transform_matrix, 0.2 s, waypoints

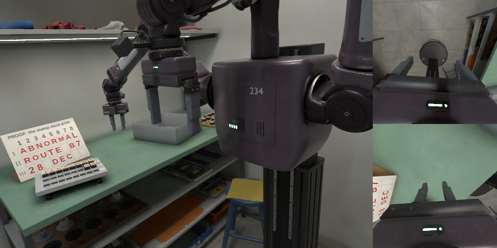R 173 -739 145, 0 0 -100, -70 71 0, 38. L 377 9 343, 0 0 -100, 0 -100 0, 110. Base. Camera 645 386 469, -60 -75 -27, -76 64 -8
right matrix: -0.715 -0.699 -0.002 0.173 -0.699 0.715 0.002 -0.739 0.000 0.003 -1.000 0.145; gripper: 0.038
left matrix: 1.000 0.000 -0.004 0.377 0.000 -1.000 0.000 0.009 -0.004 0.000 -1.000 0.343; gripper: 0.110
base: 0.000 0.000 0.000

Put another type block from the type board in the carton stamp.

right matrix: -0.716 -0.698 0.001 0.171 -0.698 0.716 0.003 -0.740 -0.003 0.002 -1.000 0.144
left matrix: 1.000 0.000 -0.002 0.375 0.000 -1.000 0.002 0.007 -0.002 -0.002 -1.000 0.344
base: -0.010 -0.005 -0.054
